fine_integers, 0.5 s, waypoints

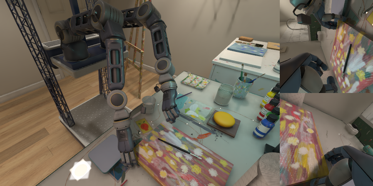R 841 -310 16, 18 17 -97, 66 -75 0, 57, tips 13 5 104, 18 72 105, 3 79 105, -10 79 102. L 911 -139 109, 65 5 -76, -18 98 -9, 11, tips 14 -23 90, 14 -56 92, 6 -36 62, -8 -34 55. Camera 1047 -514 519, -52 61 -60, 76 65 0
84108,-31030,1569,-28339,-10711,-3510,5734,1256,530,10406,1829,7173,10495,343,7876,10523,-1045,7930,10217,91097,-13880,10939,-2541,24206,-270,1093,1432,-2275,9007,1430,-5631,9156,555,-3626,6238,-836,-3398,5539

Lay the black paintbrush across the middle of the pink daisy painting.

84132,-30998,1568,-28341,-10715,-3510,5551,1390,604,10416,1834,7147,10496,337,7840,10538,-1049,7974,10222,90489,-12802,11958,-2536,24241,-262,1112,1391,-2182,9012,1394,-5713,9122,555,-3629,6252,-834,-3398,5549
